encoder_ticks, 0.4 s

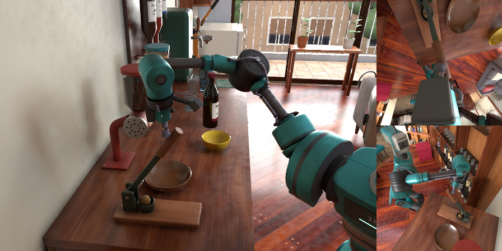R joints 26 130 -8 79 -59 103 -156, 304 -476 1188, -16 -10 -98, -62 -76 18, 40. Torso joints 434. Camera 715 172 1603, -54 -71 -45, -80 60 -1
2346,3521,1952,2943,1379,3225,273,40,434

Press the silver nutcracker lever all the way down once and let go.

2541,3478,1824,3181,1348,3176,405,40,434
